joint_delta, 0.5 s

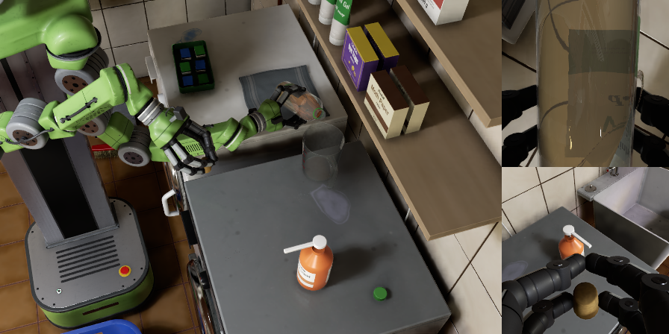R joints -61 56 53 23 137 95 -105, 493 415 416, 60 56 -58, 68 -73 0, 0, tips 18 -6 146, 18 7 146, -18 17 147, -18 -18 147. L joints 63 -3 30 90 104 63 61, 188 784 165, -29 95 -10, -46 -5 89, 66, tips 19 41 146, 18 -41 146, -18 -40 146, -18 40 146. Torso joints 670. Camera 1249 244 1449, -55 20 -81, 33 94 1

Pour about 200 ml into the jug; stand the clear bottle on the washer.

R500498502501500501499500t500502499i500496498m500496498r500506498 L499499503502499503495485t500477495i500536491m500535491r500465490
